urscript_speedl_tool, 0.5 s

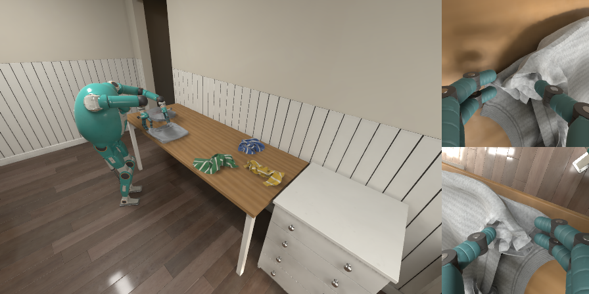R -666 815 1640, 34 88 -34, -82 45 34, 47, tips 0 -33 146, 12 31 147, -12 31 147. L -515 813 1804, 35 88 -33, 35 -45 -82, 47, tips 0 32 146, 12 -31 147, -12 -31 147. Base. Camera 1666, 2 52 85, 100 -5 0

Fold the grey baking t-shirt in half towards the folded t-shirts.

speedl(in_tool([-0.003, 0.015, -0.010, -0.05, -0.02, 0.00]), a=5) # right
rq_move(155) # right
set_thumb([0.000, 0.000, 0.000]) # right
set_index([0.000, 0.000, 0.000]) # right
set_middle([0.000, 0.000, 0.000]) # right
speedl(in_tool([-0.003, -0.015, -0.010, 0.06, -0.02, -0.01]), a=5) # left
rq_move(155) # left
set_thumb([0.000, 0.000, 0.000]) # left
set_index([0.000, 0.000, 0.000]) # left
set_middle([0.000, 0.000, 0.000]) # left
set_base([0.000, 0.000, 0.000])
